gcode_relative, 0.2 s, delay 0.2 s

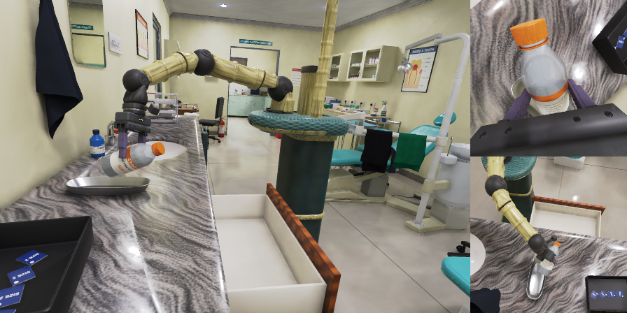R 640 396 1040, 3 30 -95, 44 85 29, 71. Camera 464 1190 1265, -17 -95 -27, -99 16 6

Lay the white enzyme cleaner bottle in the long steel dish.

G91 G1 X16.4 Y-10.9 Z-0.7 A-4.9 B-4.1 C4.6 S61.2
